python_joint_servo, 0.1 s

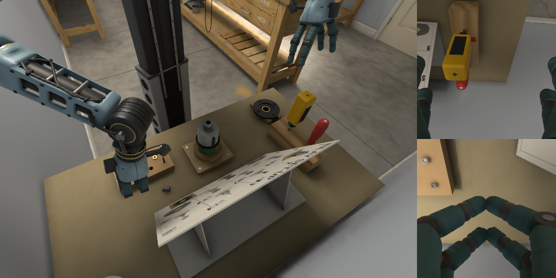R joints 14 64 -51 102 43 -76 50, 343 -399 945, -5 -27 -96, 98 -19 0, 0, tips 18 -7 129, 19 6 128, -19 6 130, -19 -6 130. L joints 55 60 -74 128 53 -79 -31, 426 183 1122, 30 -5 -95, 15 99 0, 112, tips 19 66 131, 19 -66 131, -19 -66 131, -19 66 131. Torso joints 945. Base. Camera 631 -408 1442, -43 42 -80, 67 74 2
right.servo_j([0.237, 1.125, -0.885, 1.785, 0.757, -1.332, 0.873])
right.gripper.move(0.000)
right.move_thumb(0.018, -0.007, 0.129)
right.move_index(0.019, 0.006, 0.128)
right.move_middle(-0.019, 0.006, 0.130)
right.move_ring(-0.019, -0.006, 0.130)
left.servo_j([0.967, 1.046, -1.288, 2.230, 0.924, -1.386, -0.548])
left.gripper.move(0.112)
left.move_thumb(0.019, 0.066, 0.131)
left.move_index(0.019, -0.066, 0.131)
left.move_middle(-0.019, -0.066, 0.131)
left.move_ring(-0.019, 0.066, 0.131)
torso.move(0.945)
base.move(0.000, 0.000, 0.000)

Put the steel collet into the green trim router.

right.servo_j([0.219, 1.165, -0.858, 1.821, 0.827, -1.285, 0.858])
right.move_thumb(0.018, -0.006, 0.131)
right.move_index(0.019, 0.008, 0.131)
right.move_middle(-0.019, 0.004, 0.131)
right.move_ring(-0.019, -0.004, 0.131)
left.servo_j([0.967, 1.046, -1.288, 2.228, 0.924, -1.386, -0.549])
